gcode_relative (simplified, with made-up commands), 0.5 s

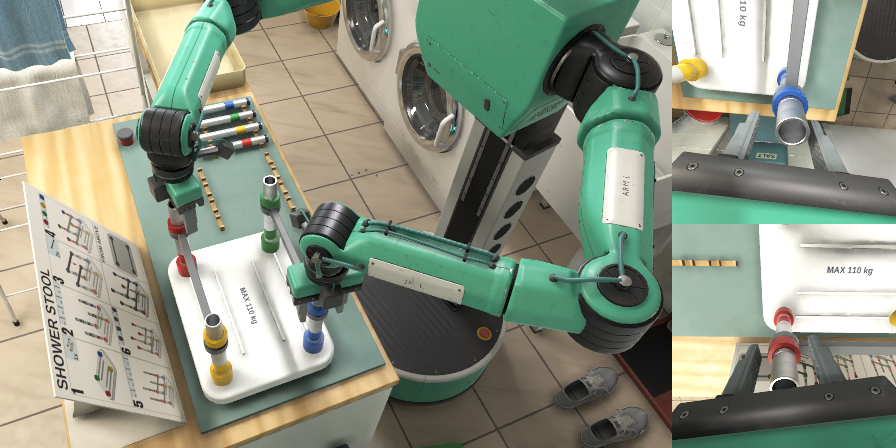R 710 -90 1049, 0 1 -100, 0 100 1, 54. L 602 208 1048, 0 0 -100, -96 28 0, 54. Base. Camera 921 592 1906, -41 -48 -78, -82 56 8

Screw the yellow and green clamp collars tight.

T1 G91 G1 X-59.5 Y10.3 Z40.5 A-0.1 B-0.3 C16.4 S53.8
T2 G91 G1 X60.3 Y61.9 Z47.6 A-0.1 B0.3 C16.3 S54.1
